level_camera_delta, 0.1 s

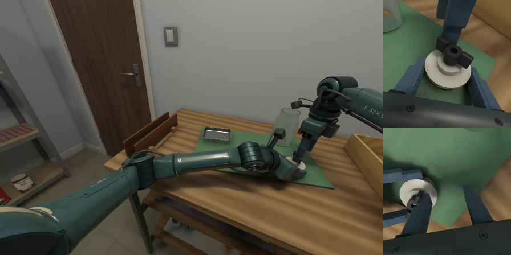R 382 309 386, -1 100 0, 85 1 53, 48. L 335 349 356, 86 43 27, 30 0 -95, 61. Base. Camera 1197, 0 50 87, 100 0 0

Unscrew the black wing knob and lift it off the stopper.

R478500512501500500500 L499505500500500501486 B500500500
